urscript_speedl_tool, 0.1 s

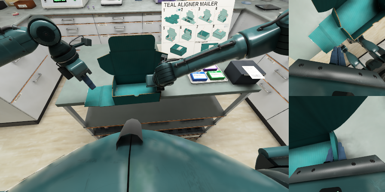R 57 421 409, -6 81 58, 99 0 11, 9. L -208 331 313, 21 98 1, 70 -15 -69, 0. Base. Head -5 52. Camera 1321, 0 79 62, 100 0 0

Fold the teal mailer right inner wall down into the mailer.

speedl(in_tool([0.000, 0.000, 0.000, 0.00, 0.00, 0.00]), a=5) # right
rq_move(240) # right
speedl(in_tool([-0.095, -0.059, -0.008, -0.30, 0.23, -1.08]), a=5) # left
rq_move(255) # left
set_base([0.000, 0.000, 0.00])
set_head([0.00, 0.00])
